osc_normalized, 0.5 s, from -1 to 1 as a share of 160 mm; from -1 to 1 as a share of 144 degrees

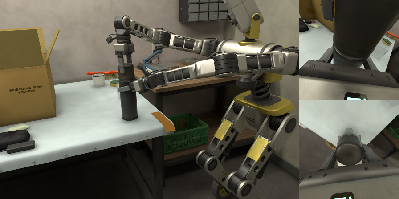R 568 -249 256, 0 0 -100, -72 -70 0, 77. L 574 -259 163, 52 -80 -29, -84 -54 0, 75. Camera 974 788 500, -42 -84 -34, -88 46 -5

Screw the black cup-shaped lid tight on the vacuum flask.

[0.000, 0.000, 0.000, 0.000, 0.000, 0.000, -1.00, 0.000, 0.000, 0.000, 0.000, 0.000, 0.000, -1.00]
